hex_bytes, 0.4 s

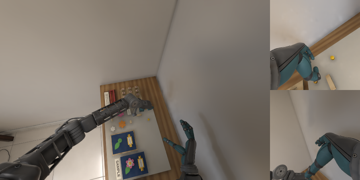R 185 558 96, -46 38 80, 66 -46 59, 96, tips 15 -12 123, 21 106 124, 4 106 125, -13 107 122. L 83 831 297, 0 100 0, -98 0 -20, 16, tips 17 -25 106, 17 -69 108, 6 -43 74, -10 -41 66. Base. Camera 901, 0 87 50, 100 0 0

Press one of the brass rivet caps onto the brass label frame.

80080080080080080000080080080080080080080080080080080080065B94A978800800800D977FE7F78078017F280B80080281480180480D800800800
